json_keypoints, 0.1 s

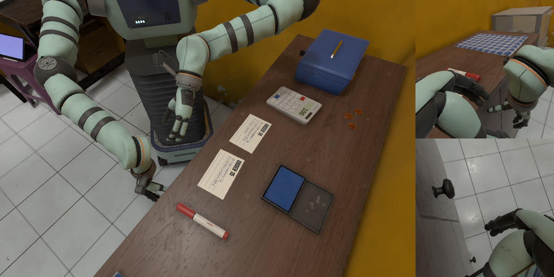R 672 -39 701, 29 62 -73, -14 -73 -67, 81, tips 15 -11 103, 18 89 104, 3 90 105. L 564 13 886, 11 -60 -79, -98 -18 0, 50, tips 13 -8 105, 18 -70 106, 3 -70 105. Camera 899 78 1313, -55 6 -83, 16 99 -4
{"right": {"points": [637.4, -112.6, 789.2, 678.9, -1.9, 734.8, 664.6, -75.3, 667.5], "thumb": [14.8, -10.8, 103.2], "index": [17.8, 89.0, 104.3], "middle": [3.4, 89.6, 105.3]}, "left": {"points": [550.7, 84.9, 980.9, 529.5, 6.6, 885.8, 598.3, 19.0, 885.9], "thumb": [13.1, -7.8, 104.5], "index": [18.1, -70.1, 105.8], "middle": [3.3, -70.5, 105.3]}}

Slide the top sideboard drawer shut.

{"right": {"points": [621.0, -125.3, 793.9, 663.2, -15.7, 737.9, 647.4, -89.7, 671.6], "thumb": [27.0, -19.8, 98.6]}, "left": {"points": [551.8, 87.0, 980.4, 530.4, 8.7, 885.3, 599.5, 21.1, 885.5], "thumb": [13.2, -7.6, 104.5], "index": [18.1, -70.3, 105.8]}}
